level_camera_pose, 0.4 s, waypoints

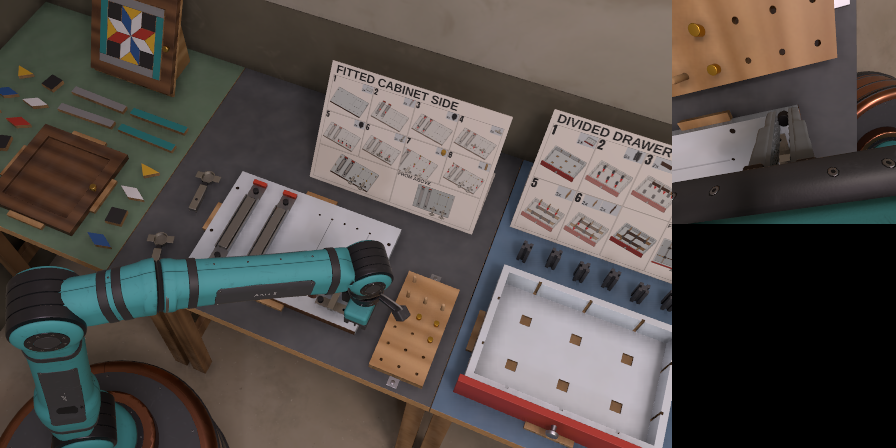R 49 1356 592, 1 100 -1, -40 0 -92, 11. Camera 1425, -1 85 52, 100 1 0
R512839398501600499460500408011

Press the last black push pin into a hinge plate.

R502843408500600500460500408000
